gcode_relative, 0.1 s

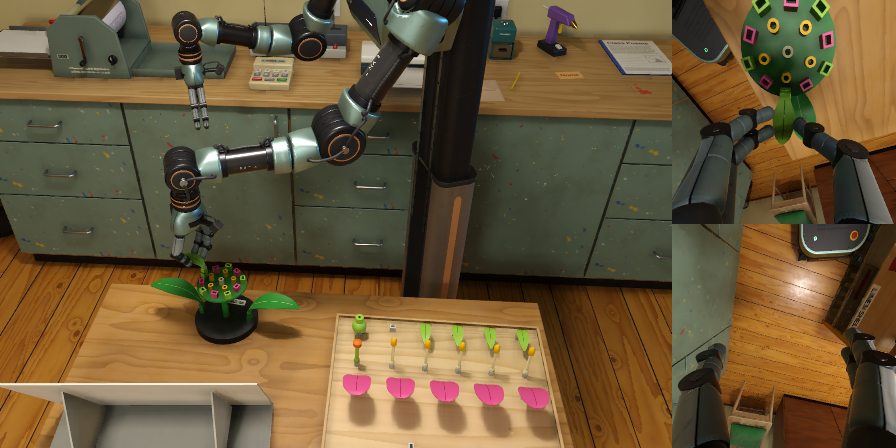R 481 -331 243, 0 0 -100, 0 100 0, 126, tips 0 -75 146, 12 74 147, -12 74 147. L 561 187 170, 3 -6 -100, 71 70 -2, 19, tips 0 18 145, 12 -18 147, -12 -18 146. Base. Camera 557 1300 1111, -22 -75 -62, -96 28 0

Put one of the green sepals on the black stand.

T2 G91 G1 X0.0 Y0.0 Z0.0 A0.0 B0.0 C0.0 S4.8
